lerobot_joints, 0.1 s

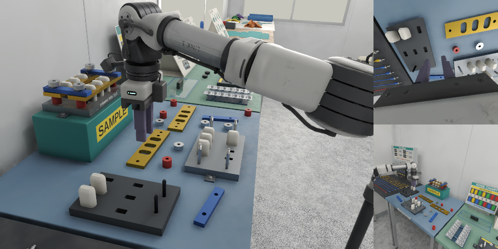R joints -60 103 82 89 77 98 -27, 767 131 131, -1 0 -100, -8 -100 0, 28. Torso joints 595. Base. Camera 596 683 429, 13 -89 -44, -99 -16 4
{"j1.pos": -60.1, "j2.pos": 102.7, "j3.pos": 82.4, "j4.pos": 89.4, "j5.pos": 76.9, "j6.pos": 97.7, "j7.pos": -26.6, "grip.pos": 25, "t1.pos": 595.4, "forward.pos": 0.0, "left.pos": 0.0, "turn_left.pos": 0.0}

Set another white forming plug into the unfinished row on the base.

{"j1.pos": -56.0, "j2.pos": 102.2, "j3.pos": 84.5, "j4.pos": 76.6, "j5.pos": 79.4, "j6.pos": 97.9, "j7.pos": -17.6, "grip.pos": 25, "t1.pos": 595.4, "forward.pos": -0.2, "left.pos": -0.2, "turn_left.pos": 0.0}
